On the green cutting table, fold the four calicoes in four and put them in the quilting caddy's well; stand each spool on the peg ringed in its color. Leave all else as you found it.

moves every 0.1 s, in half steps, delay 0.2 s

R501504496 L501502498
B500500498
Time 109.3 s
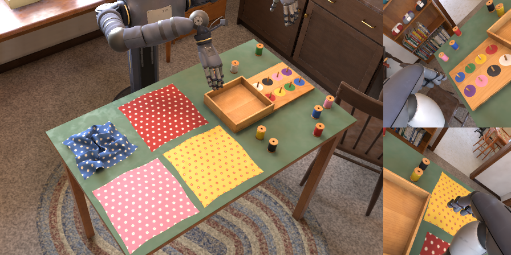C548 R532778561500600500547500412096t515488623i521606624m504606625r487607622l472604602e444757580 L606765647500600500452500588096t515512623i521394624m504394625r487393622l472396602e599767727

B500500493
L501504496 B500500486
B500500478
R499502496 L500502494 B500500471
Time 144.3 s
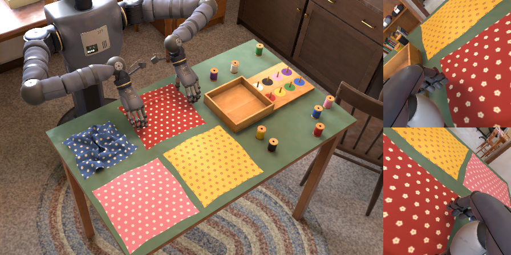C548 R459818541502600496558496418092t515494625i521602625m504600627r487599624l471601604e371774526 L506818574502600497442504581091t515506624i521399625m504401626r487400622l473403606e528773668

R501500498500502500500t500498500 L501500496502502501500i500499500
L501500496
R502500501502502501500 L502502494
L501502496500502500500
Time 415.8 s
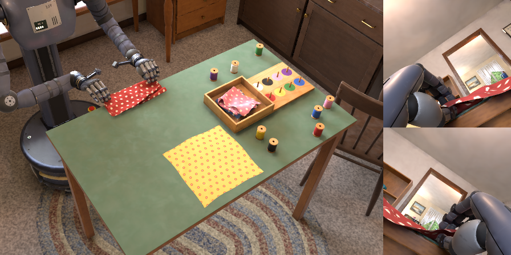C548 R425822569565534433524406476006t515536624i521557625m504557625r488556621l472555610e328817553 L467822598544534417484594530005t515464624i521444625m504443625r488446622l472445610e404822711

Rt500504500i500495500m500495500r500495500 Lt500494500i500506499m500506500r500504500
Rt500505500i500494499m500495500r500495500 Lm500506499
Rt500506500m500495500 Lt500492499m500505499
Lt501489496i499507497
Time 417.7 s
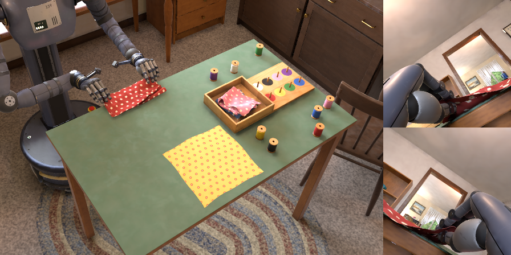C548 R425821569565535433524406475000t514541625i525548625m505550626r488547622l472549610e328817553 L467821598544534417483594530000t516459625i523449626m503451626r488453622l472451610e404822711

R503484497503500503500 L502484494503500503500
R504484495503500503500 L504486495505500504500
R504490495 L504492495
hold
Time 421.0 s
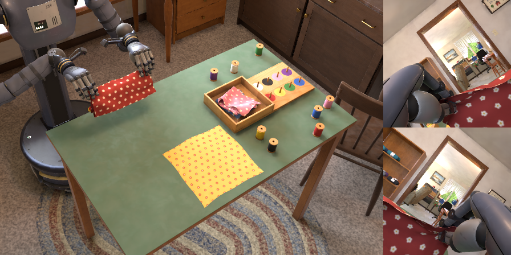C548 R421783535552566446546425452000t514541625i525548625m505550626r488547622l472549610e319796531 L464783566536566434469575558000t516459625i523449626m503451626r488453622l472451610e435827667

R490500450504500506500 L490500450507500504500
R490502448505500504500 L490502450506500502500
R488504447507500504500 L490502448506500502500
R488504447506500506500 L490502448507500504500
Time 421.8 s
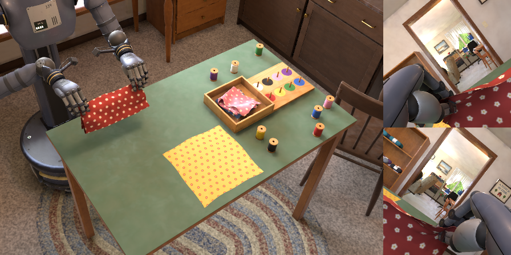C548 R416783514547574452551433446000t514541625i525548625m505550626r488547622l472549610e307788526 L459782545531574440465567565000t515459625i523449626m503451626r488453622l472451610e436822644

R488506449507500504500 L490506450505500504500e527470471
R488506449505500504500 L490506450506500502500e523470470
R488506449504500506500 L488506449508500503500e512472466
R488506449506500506500 L485506451507500504500e510472465
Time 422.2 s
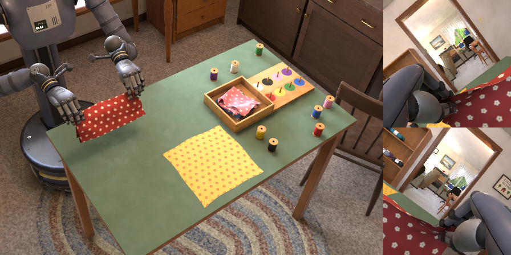C548 R413783504544578455554437444000t515541625i525549625m505550626r488547622l472549610e302784524 L456783535530578444463563568000t515459625i523449626m503451626r488453622l472451610e442816637

R487508447506500506500 L487506451507500504500e515468467
R486508449504500506500 L487508451507500504500e519466470
R487508451505500504500 L489506452507502504500e518464472
R488508454505500504500 L488506454505502504500e517462474
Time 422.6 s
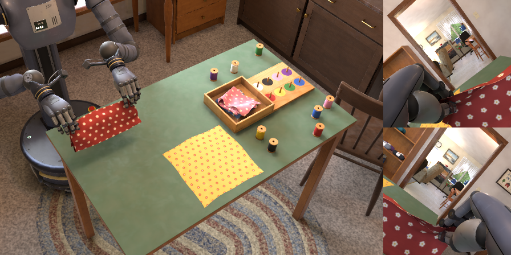C548 R410784495541581458556441442000t515541625i525549625m505550627r488547622l472549610e299780523 L454784526528581448462559571000t515458625i523449626m503451626r488453622l472451610e445809629

R490506461505500504500 L488506460505500504500e516464478
R491506465502500505500 L491506465e515466480
R491506470501500503500 L493506470502500501500e513474486
R492506474 L494506475e508482490
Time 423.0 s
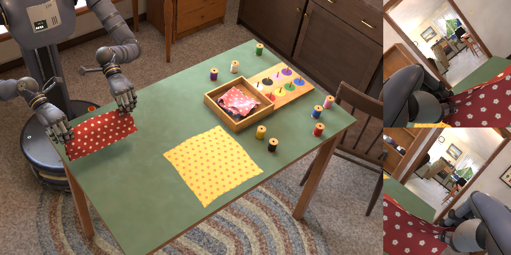C548 R407785484538584462558446439000t515541625i525549625m505550627r488547622l472549610e297777523 L450785516526584452460554574000t516458625i523449626m503451626r488453622l472451610e449800622

R494504479 L494504481
R497504484 L496504486
R499504491 L501504492
hold
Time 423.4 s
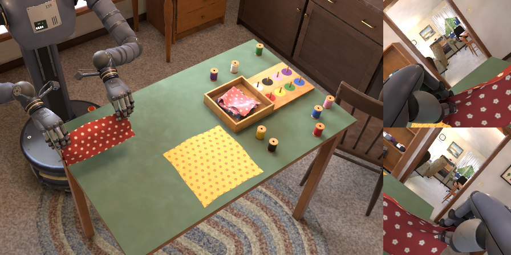C548 R405786479537585462559447439000t515541625i525549625m505550627r488547622l472549610e296776523 L448785511525584453460554575000t516458625i523449626m503451626r488453622l472451610e450796619

hold
hold
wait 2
R503460497 L501460496
R503416497 L501416496
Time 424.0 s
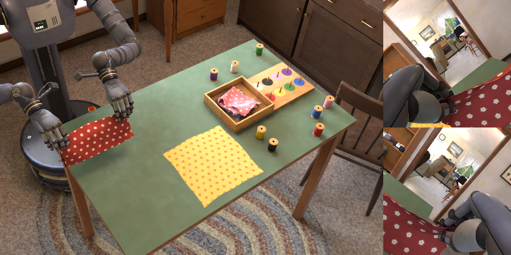C548 R405786478538585462559447439000t515541625i525549625m505550627r488547622l472549610e296776523 L448785510525584453460554574000t516458625i523449626m503451626r488453622l472451610e449796618

R501388496e505440485 L501388496
R501414498e498446489 L501416498
R501550496 L503550497e504522518
R501664496 L503664497502500501500e495582558
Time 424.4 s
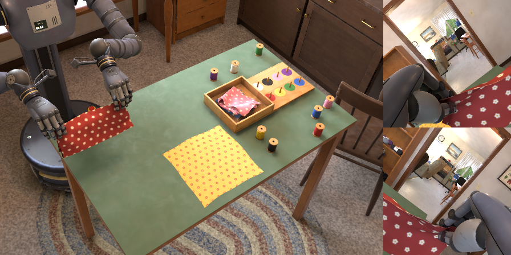C548 R405771478538584462559446439000t515541625i525549625m505550627r488547622l472549610e298770520 L448770510525584453460554574000t516458625i523449626m503451626r488453622l472451610e450788613

R504554495 L504554495e502524520
R504384495 L504384495e510436465
R499458502 L499458502e505482491
R498628506 L498630506e493570546
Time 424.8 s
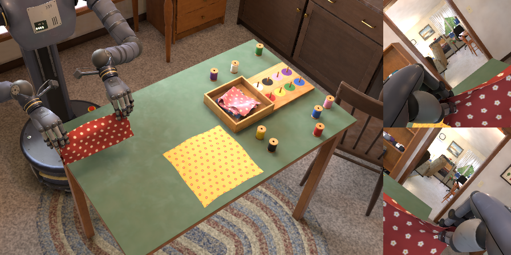C548 R405776477538584462558446439000t515541625i525549625m505550627r488547622l472549610e296773522 L449776509525584453460554574000t516458625i523449626m503451626r488453622l472451610e450794617

R504586495 L504586495e498544529
R506440489 L506440489e508466482
R501452498500500500500 L501452498e508476490
R497556508 L496560507e498532525
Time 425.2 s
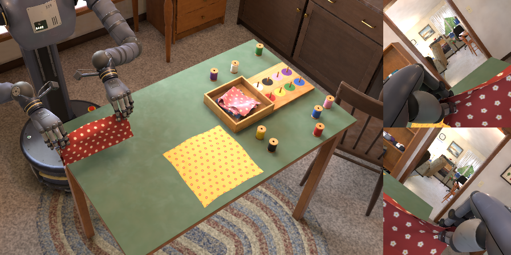C548 R405781477538584462558446439000t515541625i525549625m505550627r488547622l472549610e296775522 L449780509525584453460554574000t516458625i523449626m503451626r488453622l472451610e449795618

R500582500 L502584501
R504542493 L504542493
R502512494
L500502500
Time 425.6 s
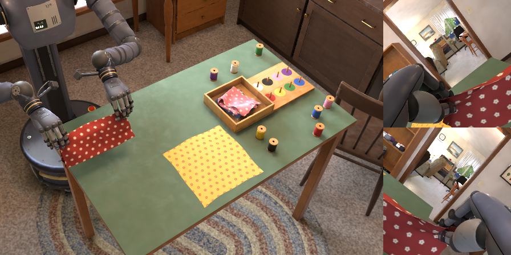C548 R405785479537585462559447439000t515541625i525549625m505550627r488547622l472549610e296775522 L448784510525585453460553575000t516458625i523449626m503451626r488453622l472451610e449795618

hold
hold
hold
hold
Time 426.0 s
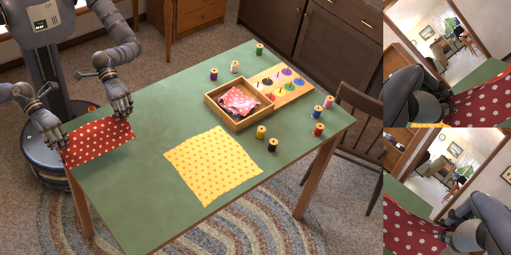C548 R405786479538585462559447439000t515541625i525549625m505550627r488547622l472549610e295775522 L448785510525585453460553575000t516458625i523449626m503451626r488453622l472451610e449796618

L503504497
hold
hold
hold
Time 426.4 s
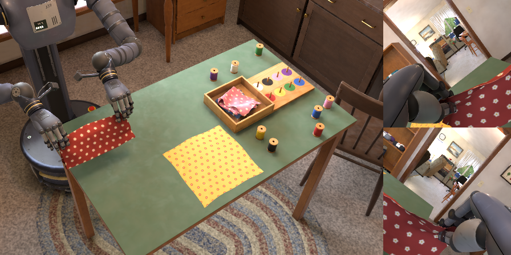C548 R405786478537585462559447439000t515541625i525549625m505550627r488547622l472549610e295775522 L448785510525585453460553575000t516458625i523449626m503451626r488453622l472451610e449796618

hold
hold
hold
hold
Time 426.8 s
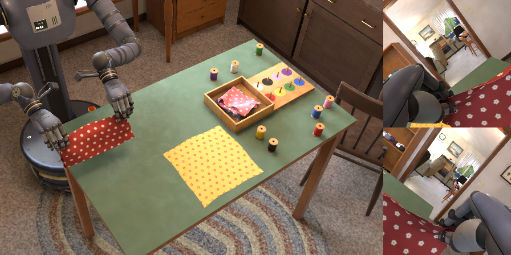C548 R405786478537585462559447439000t515541625i525549625m505550627r488547622l472549610e295775522 L448785510525585453460553575000t516458625i523449626m503451626r488453622l472451610e449796618

hold
hold
hold
R504508495 L503510497
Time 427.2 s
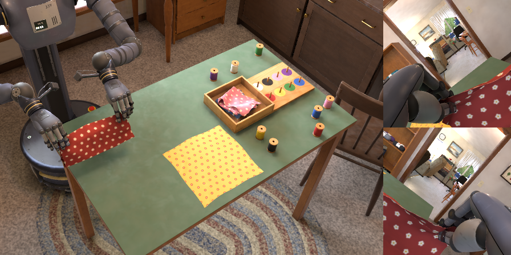C548 R405786478537585462559447439000t515541625i525549625m505550627r488547622l472549610e295775522 L448785510525585453460553575000t516458625i523449626m503451626r488453622l472451610e449796618

R506514494501500503500 L504518495501500503500
R506526496 L504528495
R503536497501500503500 L503536499502500501500
R500542500 L499542502
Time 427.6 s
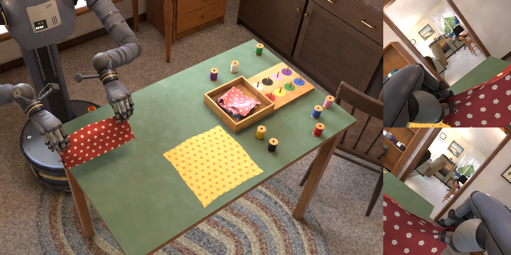C548 R405787478537585463559448439000t515541625i525549625m505550627r488547622l472549610e296775522 L448787510524585453460553575000t515458625i523449626m503451626r488453622l472451610e449796618

R497542503 L497542503502500501500
R496542507 L496542505
R493540508501500503500 L495542509
R492538512 L492540512502500501500
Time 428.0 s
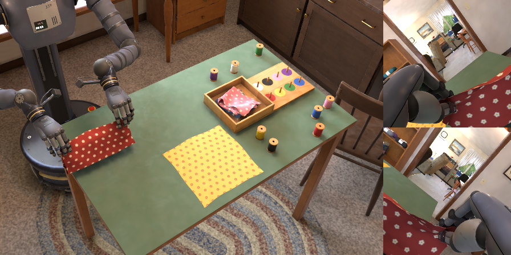C548 R405795479536586463560448439000t515541625i525549625m505550627r488547622l472549610e295779523 L448795511524586454460552575000t515458625i523449626m503451626r488453622l472451610e448800621

R488538515 L488536515
R487534519502500501500 L485534518
R485532520 L485532520502500501500
R484530522 L484532522
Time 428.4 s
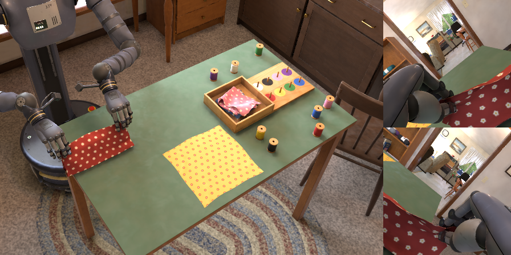C548 R402803482535586463560449438000t515541625i525549625m505550627r488547622l472549610e293782525 L445803514524586455459551576000t515458625i523449626m503451626r488453622l472451610e447804624

R481530523 L483532524e503518528
R481530525501500503500 L483532526502500501500
R481530525 L483530526
R483528526502500501500 L483528526
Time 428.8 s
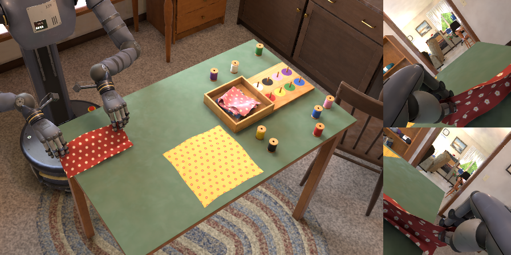C548 R398809488535586464560450438000t515541625i525549625m505550627r488547622l472549610e288785528 L442809519524586456459550576000t515458625i523449626m503451626r488453622l472451610e446808629

R483526526502500501500 L483526526502500501500
R481526525e467494510 L481526525
R481524523501500503500 L483526524502500501500
R484524522 L484522522
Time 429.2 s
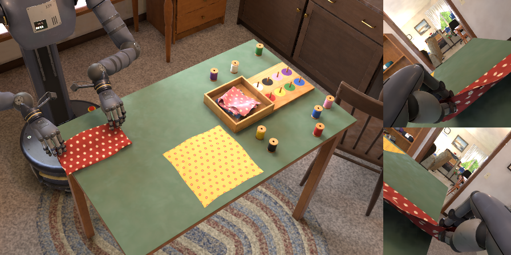C548 R394814494534587465560451438000t515541625i525549625m505550627r488547622l472549610e284787530 L437814525523587456459549577000t515458625i523449626m503451626r488453622l472451610e445812634

R487522521 L485520520502500501500
R487518519502500501500 L487520519
R488516517 L488518517501500503500
R489514513501500503500 L491514514503500503500
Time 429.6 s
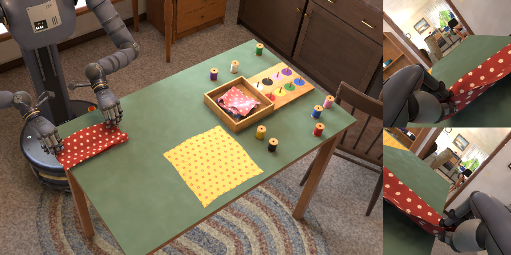C548 R390818499534587465561452437000t515541625i525549625m505550627r488547622l472549610e280787532 L433818530523587457459549577000t515458625i523449626m503451626r488453622l472451610e443816638

R492512510501500503500 L494512511
R496510505 L496508507
R497508503502500501500 L496508505
hold
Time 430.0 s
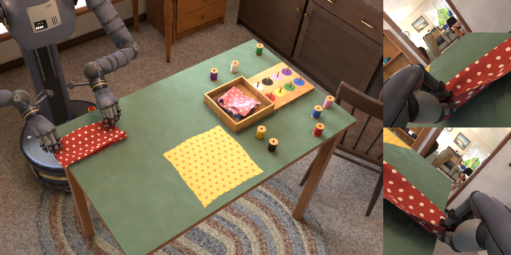C548 R388820502533588466561452437000t515541625i525549625m505550627r488547622l472549610e277788533 L431820533522588458458547577000t515458625i523449626m503451626r488453622l472451610e443817641

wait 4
L501502498
hold
hold
hold
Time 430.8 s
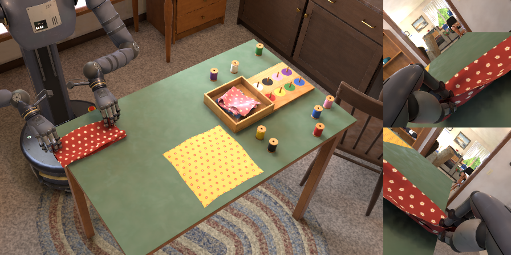C548 R387820502533588466561453436000t515541625i525549625m505550627r488547622l472549610e277788533 L431820534522588458458547578000t515458625i523449626m503451626r488453622l472451610e442818642

R503506499496500499500 L502506501497500497500
R502510501491500495500 L502508501492502493500t502476490
R499510502490500492500t502516493i495492496m500495496r499503500l500503500 L500510500491502495500t501483493i497510495m501503497r500497500l500497500
R500508500492500493500t501504497i496501499m499503498r499507500l499506500 L500508500493500496500t500496498i498498500m501495499r499490501l500492500
Rt501494500i498507500m499508500r500508500l500509500 L500506500495500496500t500506499i499494499m500490500r500492500l500491500e502502513
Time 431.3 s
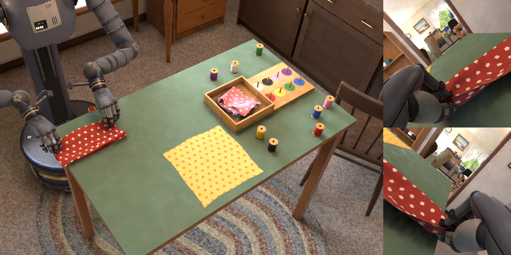C548 R387821503534587464560450438000t515541625i525549625m505550627r488547622l472549610e276789534 L431821534524586456460550576000t515458625i523449626m503451626r488453622l472451610e442819643

Rt501493501i499509500m500508500r501507500l500510500 Lt500509500i499494499m500491500r500491500l500491500
Rt502492501i499508500m500506500r500506500l501506500 Lt500509500i499495499m500494500r500495499
Rt500497500i499504500m500502499l500504500 Lt500504500i499497500m500498500l500496500
R499502502 L500504500
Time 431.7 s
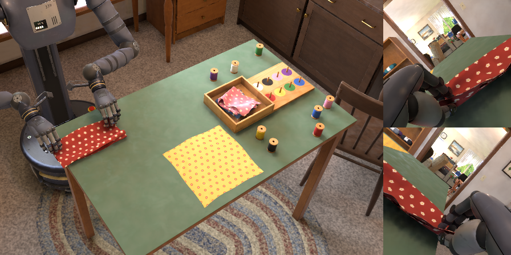C548 R387821503537584461559446440004t515538624i522555625m504557626r488555621l472558610e275790536 L430821535526584452461554574004t515462624i522443625m504443625r487444622l472442610e442819645

R496502505i500499500r500501500 L497504503t500499500i500501500
R496504507 L496504507m500501500
R496504507 L495504509
R496504505 L496504507
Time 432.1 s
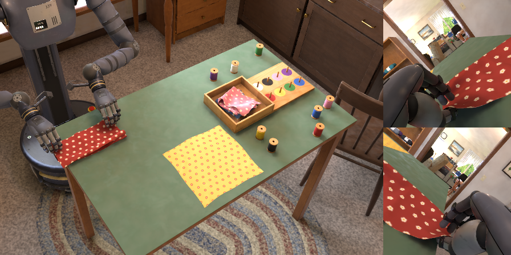C548 R387821503537584461559446440010t515534624i521560625m504559625r487559621l472562610e275790536 L430821535526584452461554574010t515466624i521440625m504440625r487441621l472438610e442819645

R496504505 L496502505
hold
hold
hold
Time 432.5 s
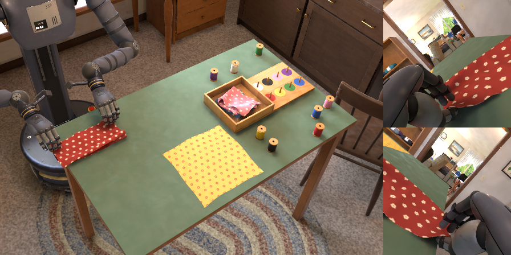C548 R385821505537584461559446440009t515535624i521559625m504559625r487559621l472562610e274790536 L429821537526584452461554574009t515465624i521441625m504441625r487441621l472438610e442820647

Rt500505500i500495500m500496500r500495500l500494500 Lt500496500i500504500m500505500r500505500l501506500
L501504496
R503502497i500495500m500496500r500495500l501494500 Lt500496500i500505500m500505500r500505500l500506500
Rt500504500i500495500m500496500r500495500l501494500 Lt500496500i500505500m500505500r500505500l500506500
Rt500504500i500495499m500496500r500495500l500494500 Lt500496500i500505500m500505500r500505500l500506500
